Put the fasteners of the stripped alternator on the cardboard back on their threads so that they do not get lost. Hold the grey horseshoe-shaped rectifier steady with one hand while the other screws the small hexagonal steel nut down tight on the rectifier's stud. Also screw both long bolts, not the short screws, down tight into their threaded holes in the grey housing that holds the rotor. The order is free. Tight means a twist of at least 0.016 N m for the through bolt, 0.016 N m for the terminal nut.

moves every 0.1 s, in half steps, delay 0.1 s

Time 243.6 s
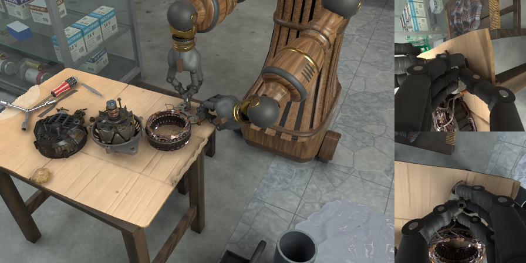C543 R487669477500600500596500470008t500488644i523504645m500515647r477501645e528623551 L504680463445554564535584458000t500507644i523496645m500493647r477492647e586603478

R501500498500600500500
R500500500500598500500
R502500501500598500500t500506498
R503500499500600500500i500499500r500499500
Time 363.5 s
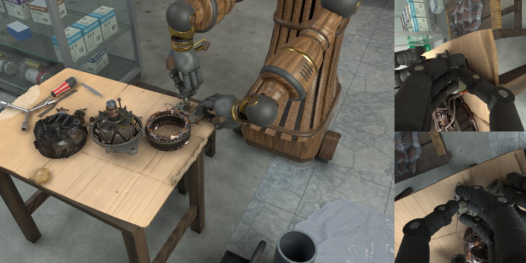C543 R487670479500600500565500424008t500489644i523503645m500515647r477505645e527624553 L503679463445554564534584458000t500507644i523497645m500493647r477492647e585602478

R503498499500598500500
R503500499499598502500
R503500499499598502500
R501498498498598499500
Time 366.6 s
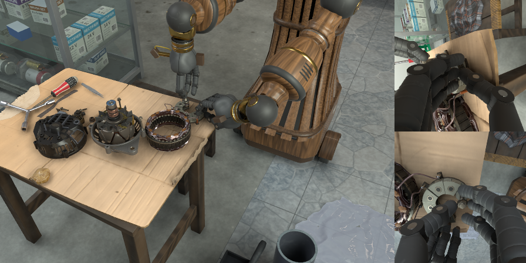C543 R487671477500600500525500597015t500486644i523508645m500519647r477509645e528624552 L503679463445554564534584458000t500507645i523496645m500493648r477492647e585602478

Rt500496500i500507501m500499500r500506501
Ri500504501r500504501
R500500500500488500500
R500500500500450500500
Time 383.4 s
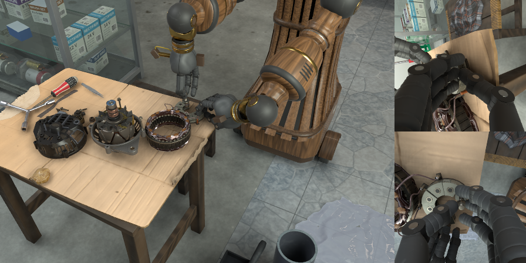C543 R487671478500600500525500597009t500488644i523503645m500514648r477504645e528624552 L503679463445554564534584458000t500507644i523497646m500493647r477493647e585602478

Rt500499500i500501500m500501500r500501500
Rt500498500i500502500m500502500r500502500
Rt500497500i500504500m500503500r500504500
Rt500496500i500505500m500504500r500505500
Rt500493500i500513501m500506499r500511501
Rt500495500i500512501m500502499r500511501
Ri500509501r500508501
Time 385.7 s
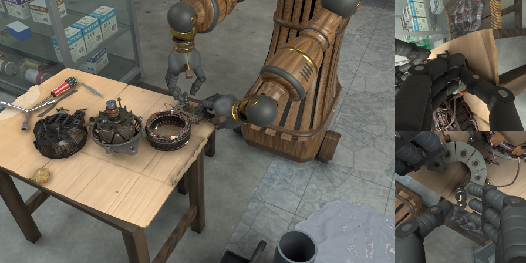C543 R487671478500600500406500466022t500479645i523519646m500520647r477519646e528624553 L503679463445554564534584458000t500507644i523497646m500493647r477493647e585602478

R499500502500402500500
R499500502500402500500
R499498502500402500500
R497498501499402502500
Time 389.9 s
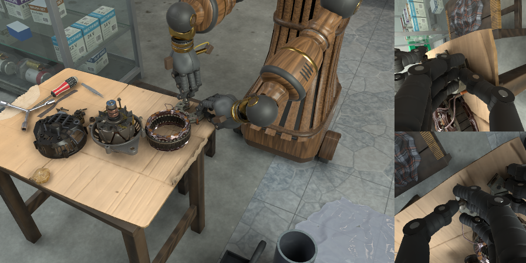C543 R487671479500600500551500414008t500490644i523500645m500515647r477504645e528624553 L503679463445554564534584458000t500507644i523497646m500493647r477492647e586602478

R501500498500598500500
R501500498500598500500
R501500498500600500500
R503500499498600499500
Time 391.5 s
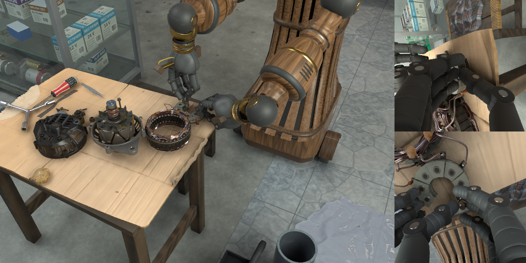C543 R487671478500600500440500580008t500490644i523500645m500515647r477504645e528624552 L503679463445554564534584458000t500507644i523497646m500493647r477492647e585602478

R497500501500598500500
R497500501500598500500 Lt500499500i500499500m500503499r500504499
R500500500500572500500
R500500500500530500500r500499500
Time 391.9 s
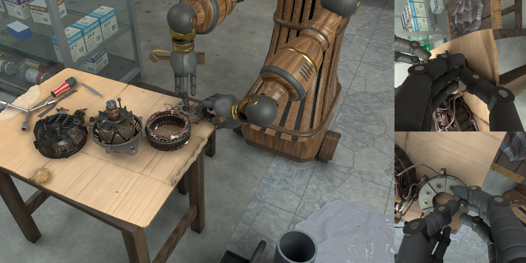C543 R487671478500600500512500599008t500489645i523500645m500515647r477504645e528624552 L503679463445554564534584458000t500507644i523497646m500493647r477492647e585602478

Rm500493497
hold
R500498500500500500500
Rt500503499m500496499
Rt500499500m500500501
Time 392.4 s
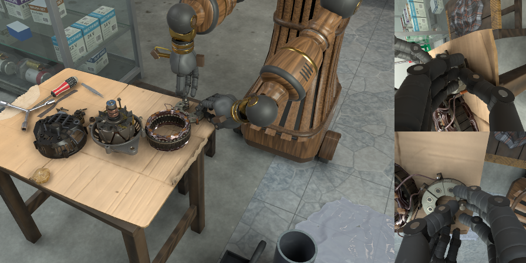C543 R487671477500600500525500597010t500488645i523500645m500516647r477503645e528624552 L503679463445554564534584458000t500507644i523496646m500493647r477492647e585602478

Rt500498500i500502500m500502500r500502500
Rt500497500i500504500m500503500r500504500
Rt500496499i500505500m500504499r500505500
Rt500492500i500514501m500507500r500511501
Ri500515502m500504500r500511502
Rm500499500r500509502
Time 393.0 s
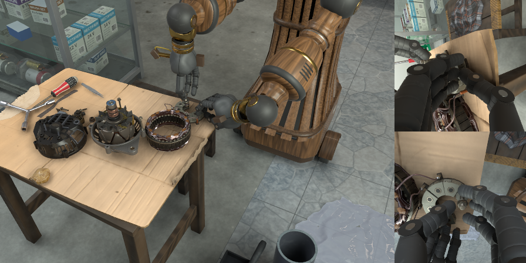C543 R487671477500600500525500597021t500483645i523509645m500522647r477511645e528624552 L503679463445554564534584458000t500507644i523496646m500492647r477492647e585602478

Rr500505501
Ri500503500m500497500
R502500501500474500500i500502500
R502500501500434500500r500501500
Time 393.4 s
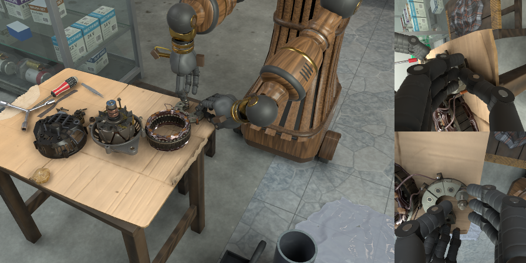C543 R487671478500600500522500597022t500480645i523518646m500520647r477518646e528624552 L503679463445554564534584458000t500507644i523496646m500492647r477492647e585602478

R502500501500410500500
R502500501500402500500
R502500501500400500500
R500500500500402500500
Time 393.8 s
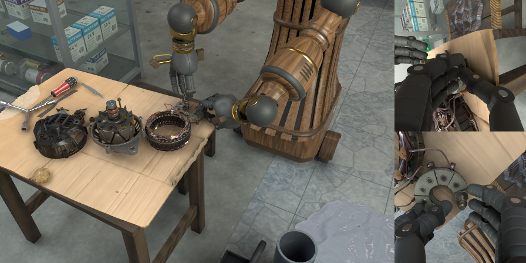C543 R487671478499600500456500590022t500480645i523519646m500519647r477519647e528624552 L503679463445554564534584458000t500507644i523496646m500492647r477492647e585602478

R502500501500402500500
R502500501500402500500
R502498501500402500500
R499498502500402500500
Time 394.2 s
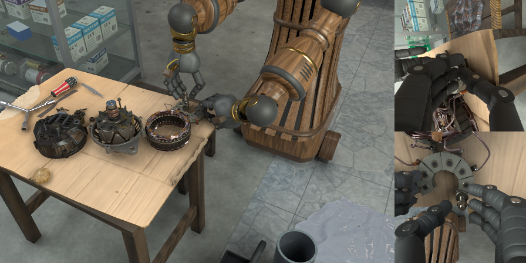C543 R487671478500600500406500535022t500480645i523519646m500519647r477519647e528624553 L503679463445554564534584458000t500507644i523496646m500492647r477492647e585602478

R499500502500402500500
R501500503500402500500
R501500503502402501500
R499500502502402501500
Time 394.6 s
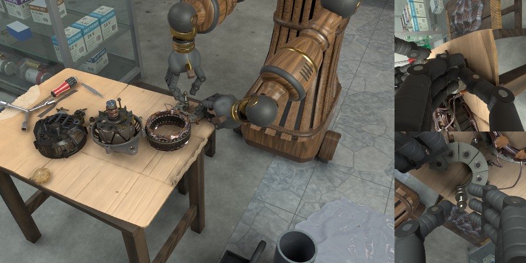C543 R487671478500600500408500461022t500480645i523519646m500519647r477519647e528624553 L503679463445554564534584458000t500507644i523496646m500492647r477492647e585602478

R498500499500400500500
R497500501500400500500
R499500502500402500500
R499500502500402500500
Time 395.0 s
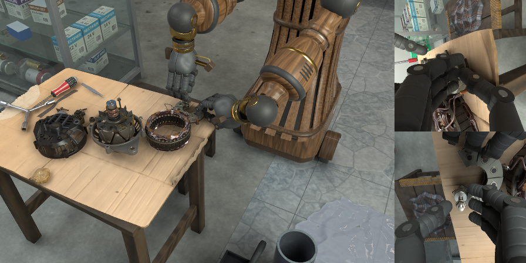C543 R487671478500600500461500408022t500480645i523519646m500519647r477519647e528624553 L503679463445554564534584458000t500507644i523496646m500492647r477492647e585602478

R497500501500402500500
R498500499500402500500
R498498499502402501500
R498498499502402501500
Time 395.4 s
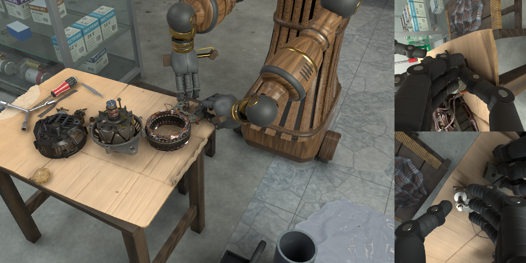C543 R487671478500600500535500406022t500480645i523519646m500519647r477519647e528624553 L503679463445554564534584458000t500507644i523496646m500492647r477492647e585602478

R498500499500402500500
R498500499500402500500
R500500500500402500500
R501500498500402500500
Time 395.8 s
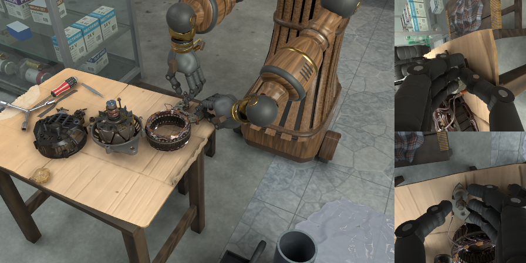C543 R486671478500600500590500456022t500480645i523519646m500519647r477519647e527624553 L503679463445554564534584458000t500507644i523496646m500492647r477492647e585602478

R499500497500402500500
R499498497500408500500
R500498500500444500500
R500500500500482500500
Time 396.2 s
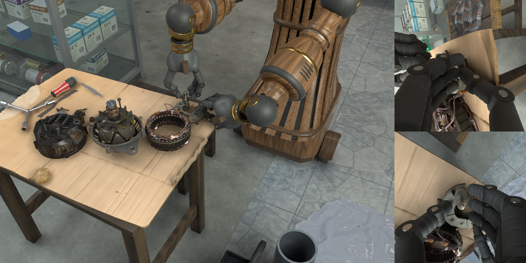C543 R487671478500600500597500523022t500480645i523519646m500519647r477519647e527624553 L503679463445554564534584458000t500507644i523496646m500492647r477492647e585602478

R500500500
hold
Rt500504500i500496500m500495500r500496500
Rt500505500r500495500
Rt500505500i500496500m500494500r500495500
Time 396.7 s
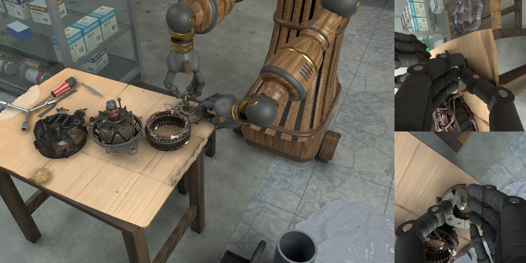C543 R487671478500600500597500526018t500481645i523517646m500517647r477517647e527624553 L503679463445554564534584458000t500507644i523496646m500492647r477492647e585602478

Rt500505500i500495500m500494500r500495500
Rt500505500m500499499r500495500
Rt500505500i500495500m500500499r500495500
Rt500500499i500495500r500495500
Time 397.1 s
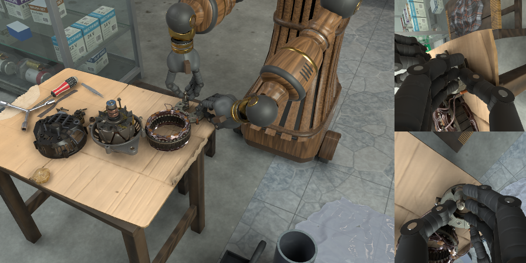C543 R487671478500600500597500526010t500486645i523512646m500514647r477511647e527624553 L503679463445554564534584458000t500507644i523496646m500492647r477492647e585602478

Rt500499500i500495500r500495500
Ri500495500r500495500
Rt500501500i500500499r500499500
Rt500505498i500500499m500498499r500499499
Rt500508497i500499499m500496499r500498498
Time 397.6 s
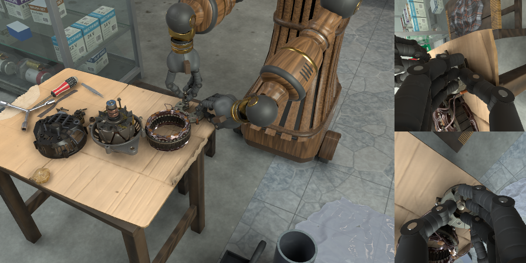C543 R487671478500600500597500526011t500486645i523506646m500515647r477506647e527624553 L503679463445554564534584458000t500507644i523496646m500492647r477492647e585602478

R500500500500506500500t500508496i500497499m500495498
R499500502500542500500t500507497
R499498502500578500500m500494498r500499500
R502498501500594500500
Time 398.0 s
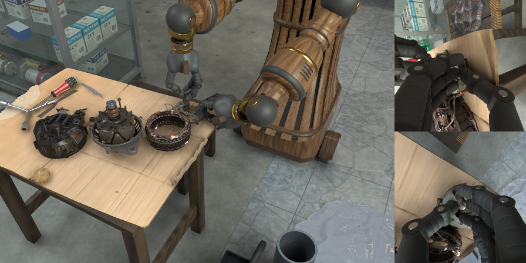C543 R486672478500600500599500512008t500489644i523505645m500515647r477504645e527624553 L503679463445554564534584458000t500507644i523496646m500492647r477492647e585602478

R502500501500598500500t500505498
R502500501500600500500
R502498501500598500500 Lt500497498i500501500m500505498r500505498
R502498501500598500500
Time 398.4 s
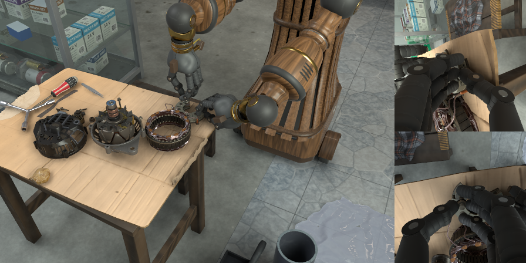C543 R487672478500600500581500442008t500489644i523504645m500515646r477503645e527624553 L503679463445554564534584458000t500507644i523496646m500492647r477492647e586602478

R502500501500598500500
R500500500500598500500
R501500498500598500500
R503500499500598500500
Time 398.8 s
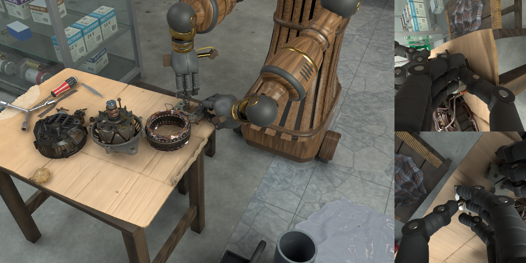C543 R487672479500600500519500402008t500489644i523504645m500515646r477503645e528624553 L503679463445554564534584458000t500507644i523497646m500493647r477493647e586602478

R503498499500600500500
R503498499500600500500m500494498
R501500498498598499500
R501500498498598499500
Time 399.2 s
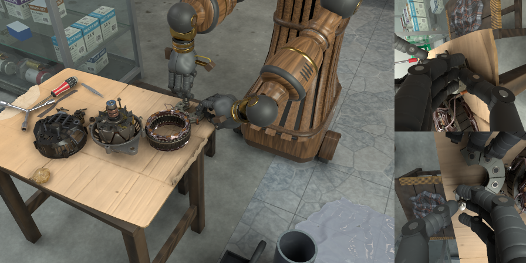C543 R487672479500600500446500416008t500489644i523504645m500515646r477503645e528624553 L503679463445554564534584458000t500507644i523497646m500493647r477493647e586602478

R501500498500598500500
R501500498500598500500
R501498498500598500500
R499498497500598500500m500493498 Lt500497499
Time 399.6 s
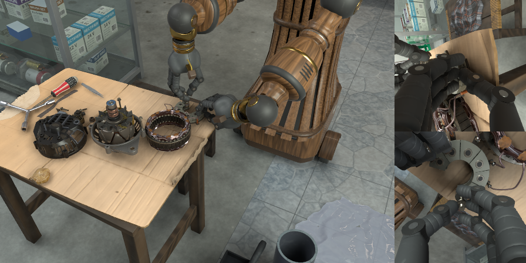C543 R487672478500600500403500476008t500489644i523504645m500515646r477503645e528624553 L503679463445554564534584458000t500507644i523497646m500493647r477493647e586602478

R499500497500598500500
R499500497500598500500
R498498499500598500500
R498498499500598500500
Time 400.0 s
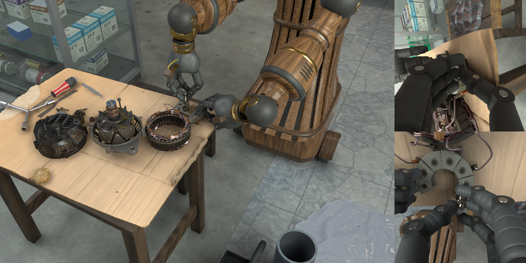C543 R487672478500600500413500549008t500489644i523504645m500515647r477503645e528624553 L503679463445554564534584458000t500507644i523497646m500493647r477493647e586602478

R498500499500598500500
R498500499500600500500 Lt500499500i500499500m500503499r500503499
R497498501500600500500
R499500502500598500500
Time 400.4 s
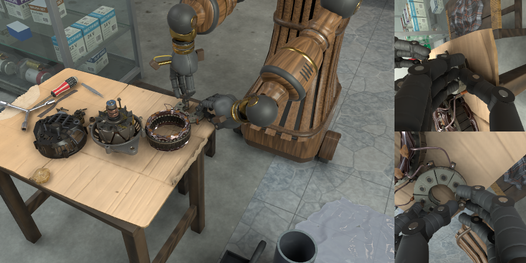C543 R487672477500600500471500596008t500489644i523504645m500515647r477503645e528624552 L503679463445554564534584458000t500507644i523497646m500493647r477493647e585602478

R499500502500578500500
R500500500500540500500
hold
R500498500
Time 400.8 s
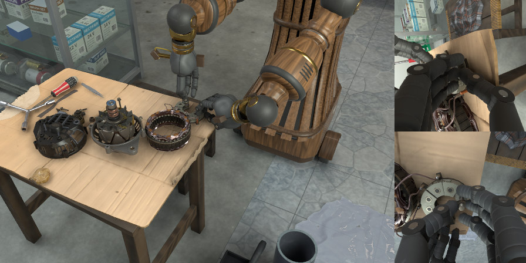C543 R487672478500600500525500597008t500489644i523504645m500515647r477503645e528624552 L503679463445554564534584458000t500507644i523496646m500493647r477492647e585602478

hold
Rt500503499m500496499
Rt500501500m500499500
Rt500499500i500502500m500501500r500502500
Rt500497500i500503500m500503500r500503500
Rt500496499i500505500m500504499r500505500
Rt500493500i500510501m500506500r500511501
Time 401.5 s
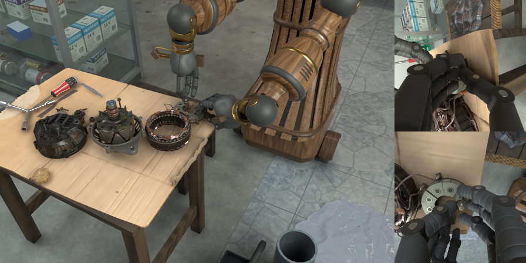C543 R487672478500600500525500597012t500487644i523506645m500516647r477504645e528624552 L503679463445554564534584458000t500507644i523496646m500493647r477492647e585602478

Ri500510501m500503500r500512501
Ri500509501m500499500
Ri500505501m500499500r500506501
Rm500499500
